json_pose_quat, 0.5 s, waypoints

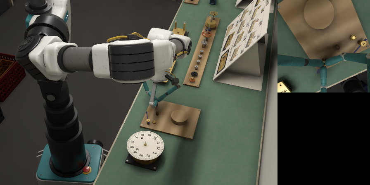R 408 -83 7, 0 0 -100, -96 -28 0, 6, tips 0 -7 167, 9 5 167, -9 5 167. Camera 407 -1067 983, -5 73 -68, 100 7 0
{"arm": {"position": [0.408, -0.083, 0.007], "rotation": [0.000, -0.801, 0.598, -0.002], "gripper": 0.006, "thumb": [0.000, -0.007, 0.167], "index": [0.009, 0.005, 0.167], "middle": [-0.009, 0.005, 0.167]}}

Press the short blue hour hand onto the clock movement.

{"arm": {"position": [0.399, -0.159, 0.066], "rotation": [0.000, -0.929, 0.371, -0.001], "gripper": 0.000, "thumb": [0.000, -0.006, 0.165], "index": [0.006, 0.003, 0.165], "middle": [-0.005, 0.003, 0.165]}}
